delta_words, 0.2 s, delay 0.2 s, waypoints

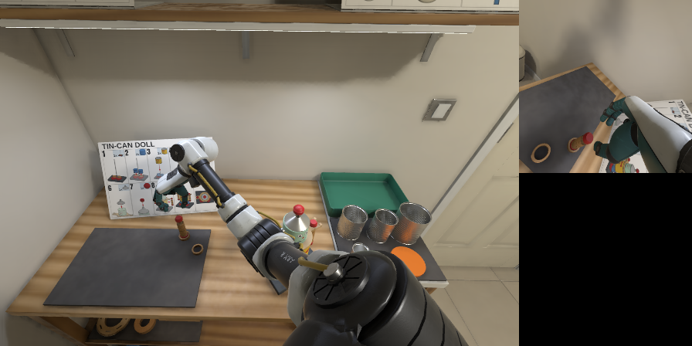R -268 555 501, -5 100 -1, -98 -6 -19, 37, tips 15 21 125, 24 72 125, 6 73 125, -10 40 66, -21 40 59. Base. Head -51 39. Camera 1510, 1 64 77, 100 -1 0

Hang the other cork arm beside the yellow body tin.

R down 56 near 3 tipaway 0 open 1t500500500i500499500m500499500r500500500l501500499 B500499501
